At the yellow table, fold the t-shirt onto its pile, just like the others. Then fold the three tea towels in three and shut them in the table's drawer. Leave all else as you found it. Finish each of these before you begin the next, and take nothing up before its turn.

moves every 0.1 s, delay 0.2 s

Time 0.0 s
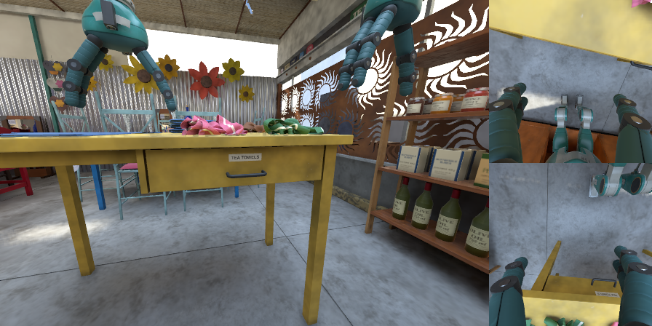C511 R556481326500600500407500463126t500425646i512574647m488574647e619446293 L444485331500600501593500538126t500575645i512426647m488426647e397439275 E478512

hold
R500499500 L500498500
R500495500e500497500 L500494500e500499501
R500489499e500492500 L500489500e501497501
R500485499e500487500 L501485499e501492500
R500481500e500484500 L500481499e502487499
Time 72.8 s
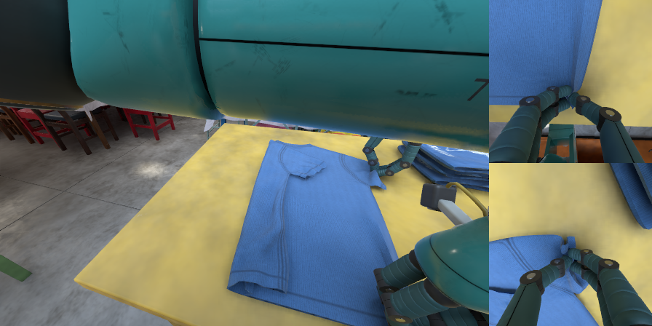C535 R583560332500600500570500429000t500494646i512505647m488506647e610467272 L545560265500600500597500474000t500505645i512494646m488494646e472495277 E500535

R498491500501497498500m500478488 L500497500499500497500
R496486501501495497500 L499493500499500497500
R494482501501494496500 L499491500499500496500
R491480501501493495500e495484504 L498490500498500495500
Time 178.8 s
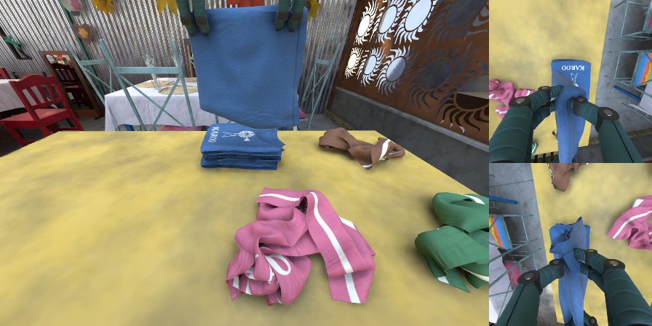C535 R518489343500598518500518402002t500494645i512511647m488514645e573433282 L479489343500598519500481598000t500499643i512483646m488481645e422446286 E500535

L500500498499500500500
hold
hold
hold
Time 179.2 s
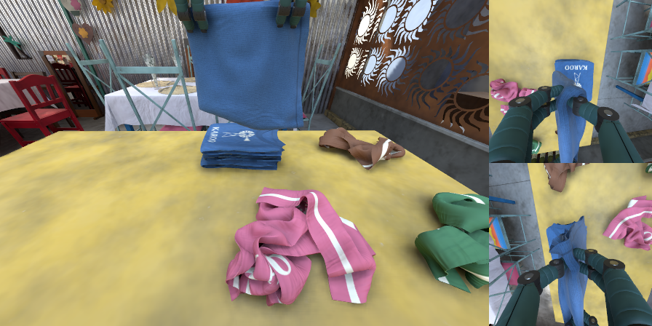C535 R518489341500598518500518402001t500494645i512511647m488514645e574432282 L479489341500598517500483598000t500499643i512483646m488481645e422446286 E500535

hold
L500499501
hold
hold
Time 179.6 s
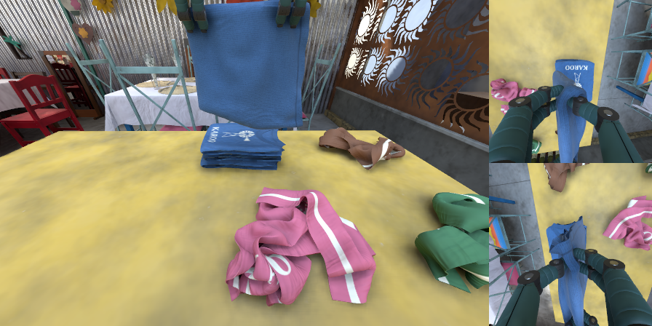C535 R518489341500598517500517402001t500494645i512511647m488514645e574432282 L479489341500598517500483598000t500499643i512483646m488481645e422446286 E500535

hold
hold
hold
hold
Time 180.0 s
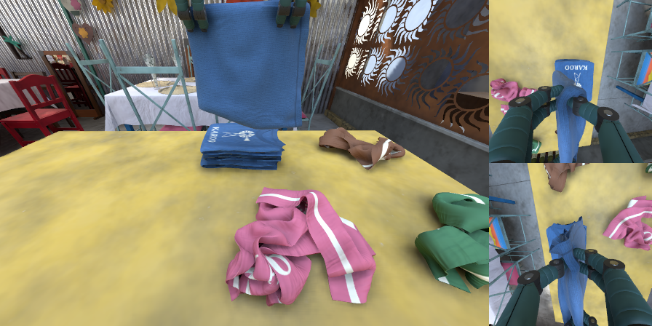C535 R518489341500598517500517402001t500494645i512511647m488514645e574432282 L479489342500598517500483598000t500499643i512483646m488481645e422445286 E500535

hold
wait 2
B500501500
B500503501
L499500500 B500506502
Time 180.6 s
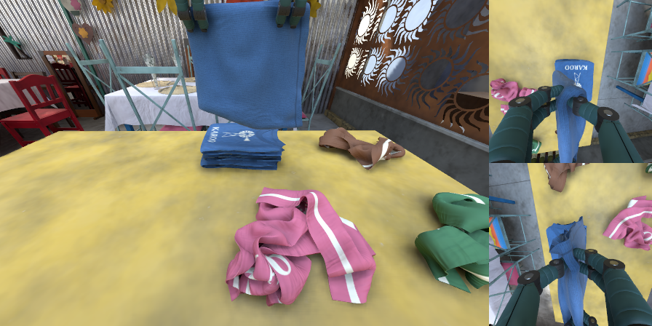C535 R518489341500598517500517402001t500494645i512511647m488514645e574432282 L479489342500598517500483598000t500499643i512483646m488481645e422445286 E500535

B501509503
B501512503
B501515504
B501518505
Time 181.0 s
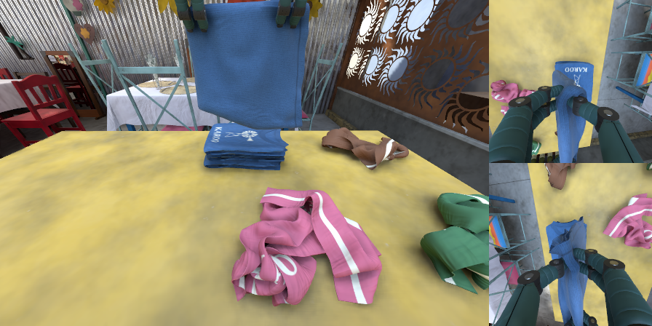C535 R518489341500598518500518402001t500494645i512511647m488514645e573432282 L479488342500598517500483598000t500499643i512483646m488481645e421445286 E500535

B501521507
R499499500 B502524507
B502527508
R499500500 B502529508
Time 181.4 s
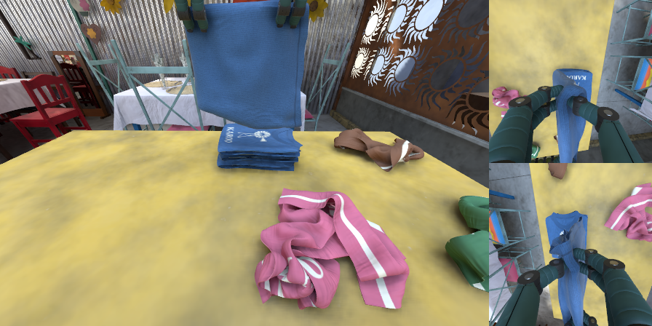C535 R518489342500598517500517402002t500494645i512511647m488514645e574432282 L479489342500598517500483598000t500499643i512483646m488481645e422446286 E500535

B502530509
B502532510
B502534510
B502536510
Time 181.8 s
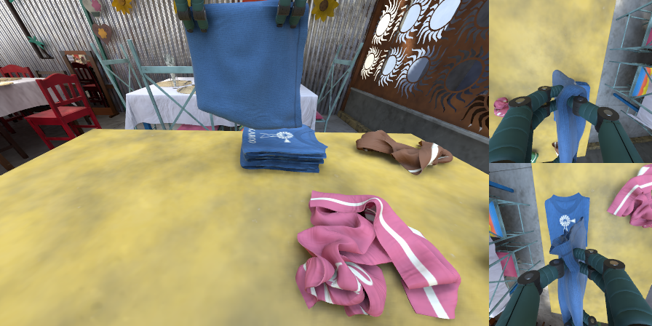C535 R517489341500598517500517402002t500494645i512511647m488514645e573432282 L479489342500598517500483598000t500499643i512483646m488481645e422445286 E500535

B502537511
B502538512
B502539512
B503540511
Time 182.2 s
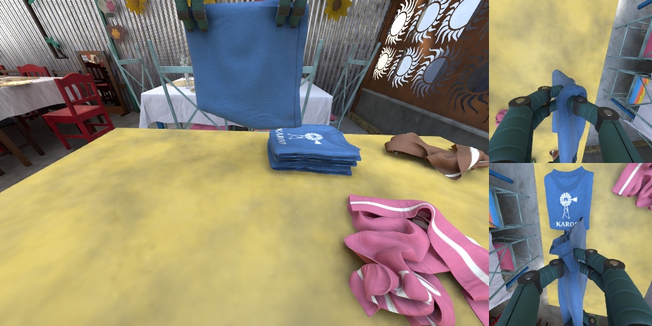C535 R517489341500598517500517402002t500494645i512511647m488514645e571432283 L479489342500598517500483598000t500499643i512483646m488481645e420445286 E500535

B503539511
B502539511
B502538512
B502538512
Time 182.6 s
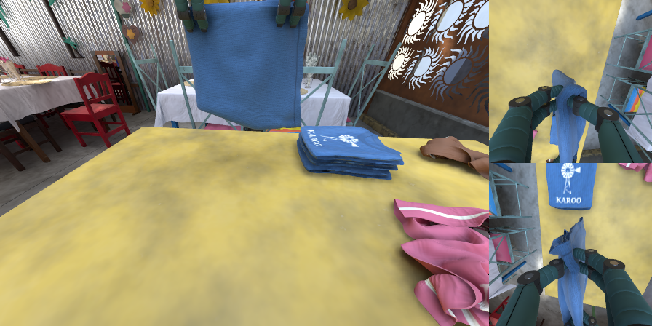C535 R517489341500598517500517402002t500494645i512511647m488514645e571432282 L479489342500598517500483598000t500499643i512483646m488481645e420446286 E500535

B502537511
B502536510
B503535510
B502533510
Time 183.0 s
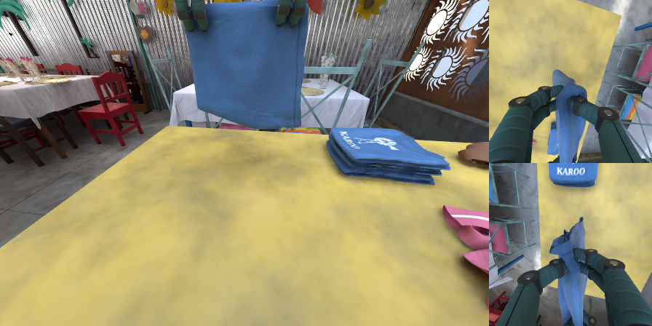C535 R517489341500598517500517402002t500494645i512511647m488514645e572432283 L479489342500598517500483598000t500499643i512483646m488481645e420445286 E500535

B502531509
B502529509
B502527508
B501525507
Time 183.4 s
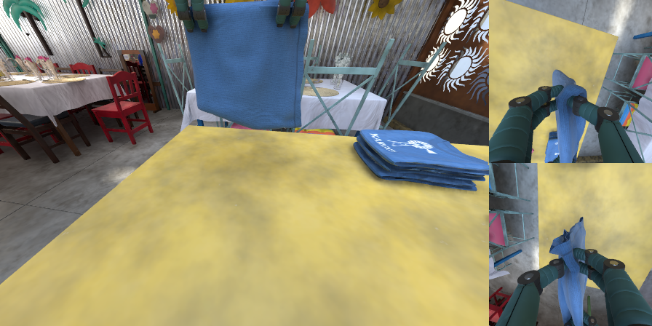C535 R517489341500598517500517402002t500494645i512511647m488514645e574432282 L479489342500598517500483598000t500499643i512483646m488481645e422446286 E500535

B501522506
B501519506
B501516505
B501514504
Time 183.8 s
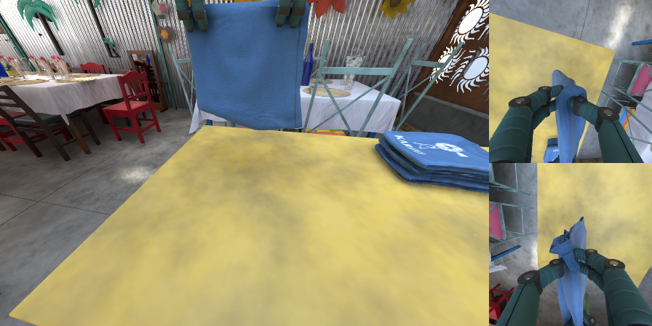C535 R517489341500598517500517402002t500494645i512511647m488514645e574432282 L479489342500598517500483598000t500499643i512483646m488481645e422446286 E500535

B501510503
B501507502
hold
hold
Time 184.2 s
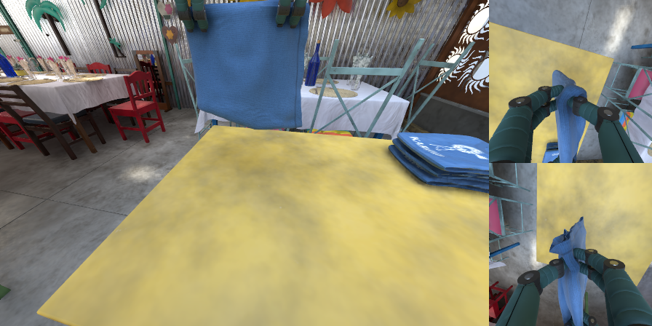C535 R517489341500598517500517402002t500494645i512511647m488514645e574432282 L479489342500598517500483598000t500499643i512483646m488481645e422445286 E500535

hold
hold
hold
hold
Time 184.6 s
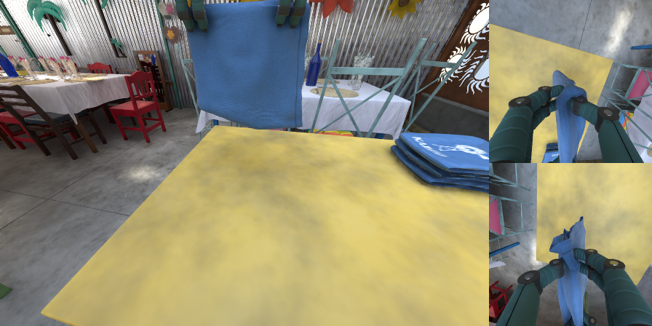C535 R517489341500598517500517402002t500494645i512511647m488514645e574432282 L479489342500598517500483598000t500499643i512483646m488481645e422445286 E500535

hold
hold
hold
hold
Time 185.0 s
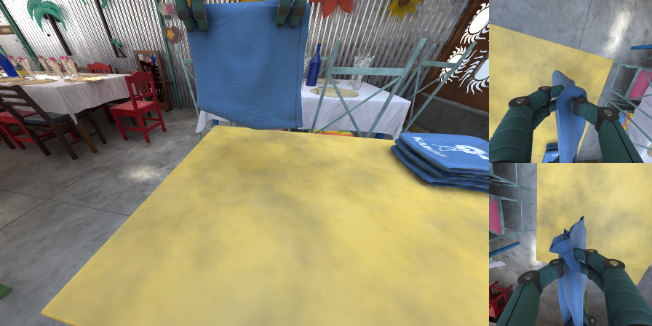C535 R517489341500598517500517402002t500494645i512511647m488514645e574432282 L479489342500598517500483598000t500499643i512483646m488481645e422445286 E500535

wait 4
R503500500500498500500 L503500498500498500500
R506501501499496499500 L506501495499496499500
R509502501499494499500 L510502491499494499500
R511503501499492499500 L513503489499492499500
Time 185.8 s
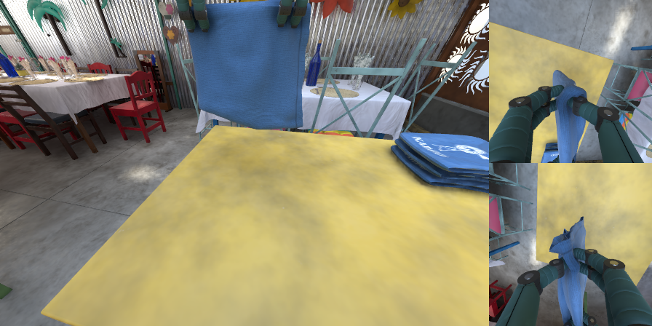C535 R519489342500599517503517401001t500494645i512511647m488514645e575433282 L481489341500599517497483599000t500499643i512483646m488481645e423445286 E500535

R515504502499490499500 L517504486498490499500
R518505502498488498500 L521504484498488498500
R519505502498487498500 L522505484498487498500
R518505502498487498500 L522505484498487498500
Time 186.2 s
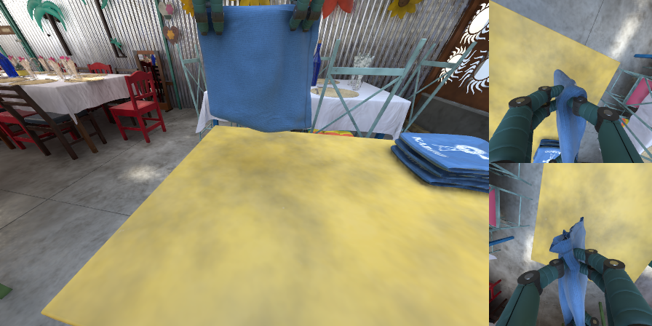C535 R525490342500599515518514403001t500494645i512511647m488514645e579434282 L488490335500599515483485597000t500499642i512483646m488481645e426446287 E500535

R518505502498487498500 L522505484497487498500
R518505502498487498500 L523505484497487498500
R517505501498487498500 L523505485498487498500
R517506501498487498500 L524505486498487498500
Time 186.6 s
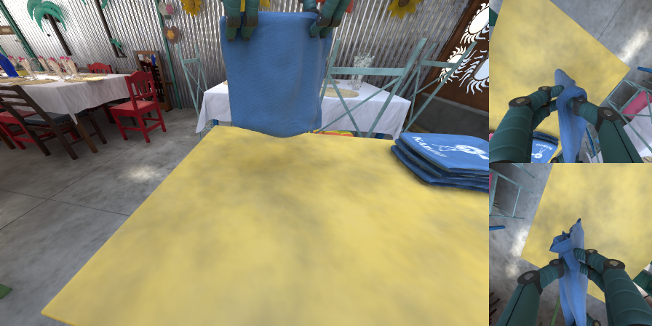C535 R533493343500599511537511408001t500494645i512511647m488514645e583437281 L498493328500599511463490592000t500499642i512483646m488481645e432446288 E500535

R516506502498487498500 L524505487498486498500
R516506502498487498500 L523506487498486498500
R516506501499487498500 L524506488498487499500
R516505501499487498500 L525506489498488499500
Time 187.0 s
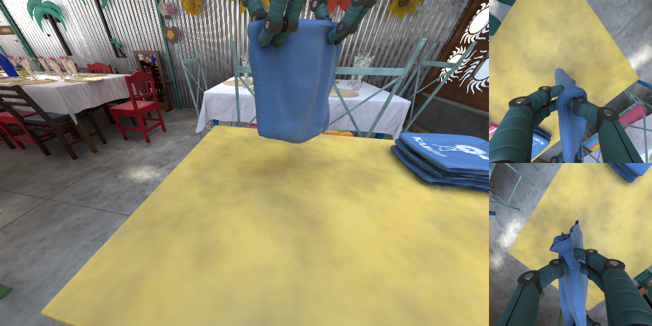C535 R540495343501600508555506417001t500494645i512511647m488514645e586439281 L508495322501600508445494583000t500499642i512483646m488481645e440447288 E500535

R516505501499487499500 L526506489498487499500
R516506501499488500500 L526505489498488499500
R515506501499488500500 L527505489499488500500
R514505501499488499500 L527505490499488500500
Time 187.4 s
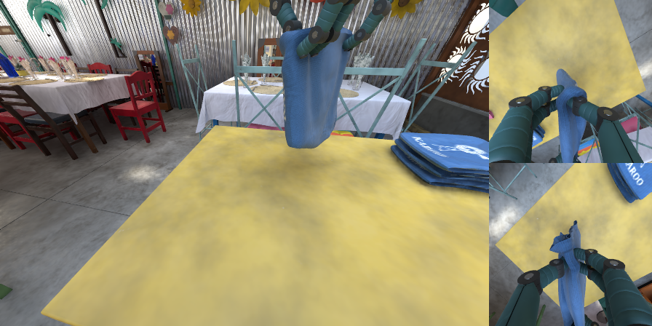C535 R547498343500600506571504430001t500494645i512511647m488513645e590441280 L521498317501600505429497570000t500499642i512483646m488481645e450448288 E500535

R514504501499489499500 L527505490499488500500
R513505501499489500500 L527505491499489500500
R513506500498488500500 L527506491499489500500
R513506500498488500500 L527506491499488499500
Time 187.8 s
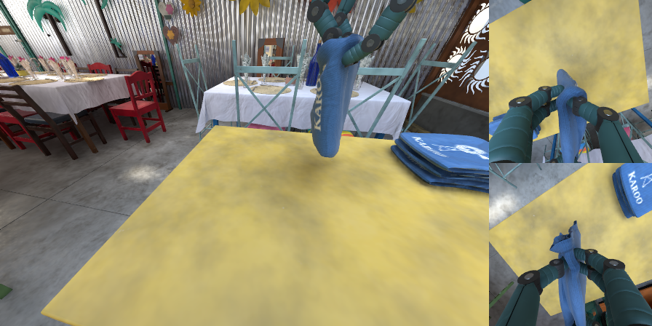C535 R552500344500600504581502442001t500494645i512511647m488513645e593443279 L531500313500600504419498558000t500499642i512483646m488481645e462448286 E500535

R513507501499488500500 L527507492499488499500
R513508501499487499500 L527508492499487500500
R512509500499487499500 L526509493498487500500
R510511500499487500500 L524511493499488499500
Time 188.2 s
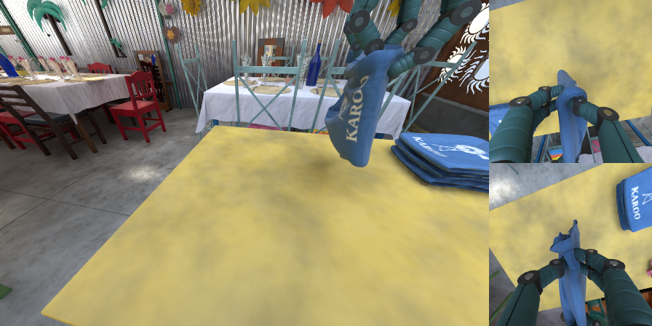C535 R558503344500600501591501458001t500494645i512511647m488513645e596445278 L543503310500600502409499542000t500499642i512483646m488481645e474450282 E500535

R509515500499489500500 L522515494499489499500
R508518500500491500500 L520518494500491500500
R505523500500493500500 L515523496500493500500
R501525500500495500500 L507526498500495500500
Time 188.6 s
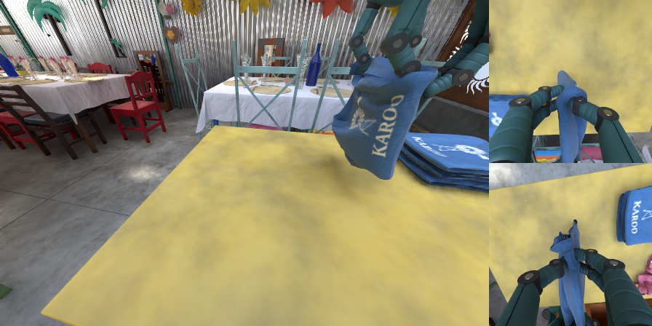C535 R562510343500600500597500474001t500494645i512511647m488513645e598449278 L553509307500600500403500526000t500499642i512483646m488481645e485454276 E500535

R494527502e496509504 L497527500
R487525504 L488525502
R482523505501500500500 L483523503
R480522505 L481523503
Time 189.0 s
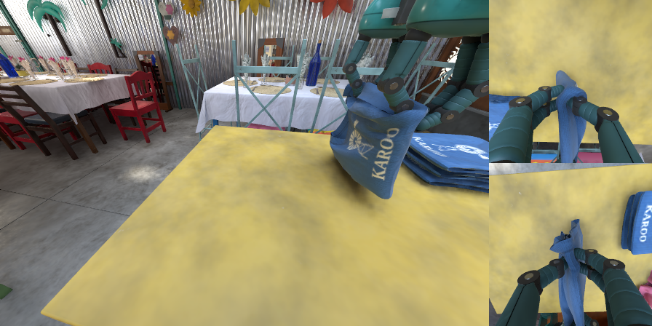C535 R559522344500600499598500479001t500494645i512511647m488513645e597453279 L551522307500600500402500521000t500499642i512483646m488481645e484460277 E500535

R479521505 L481522503
R480522505 L480522503
R480522505 L480523503
R480522505 L481523503
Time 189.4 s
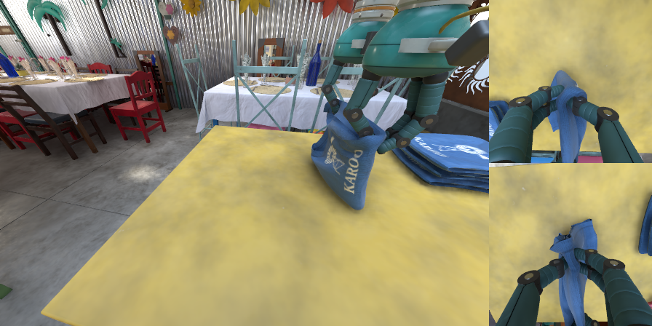C535 R552530345500600500598500479001t500494645i512511647m488513645e591458283 L544530309500600500402500521000t500499642i512483646m488481645e475464282 E500535

R480523505 L481523503
R481523504 L481523503
R480522505 L480523503
R480521505 L480522504
